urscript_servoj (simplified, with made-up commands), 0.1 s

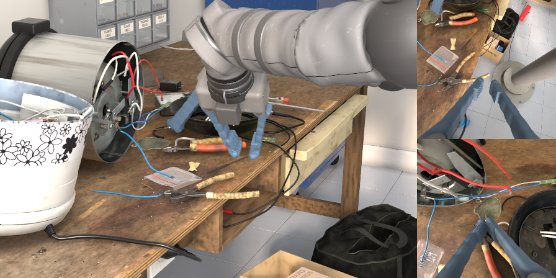R joints 19 1 -34 97 20 -96 63, 594 -39 53, 61 2 -79, 2 -100 0, 0. L joints 28 68 -49 119 111 -70 -35, 385 215 109, 0 -58 -82, -100 -1 0, 14. Camera 128 1241 479, 28 -90 -32, -95 -30 0
right: servoj([0.3285, 0.0243, -0.6017, 1.6916, 0.3531, -1.6728, 1.0982])
right: rq_move(255)
left: servoj([0.4843, 1.1874, -0.8611, 2.0828, 1.9363, -1.2262, -0.6047])
left: rq_move(226)

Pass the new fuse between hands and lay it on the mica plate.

right: servoj([0.3717, -0.0411, -0.5877, 1.5470, 0.2311, -1.6448, 1.2135])
left: servoj([0.4837, 1.1877, -0.8607, 2.0822, 1.9375, -1.2253, -0.6066])
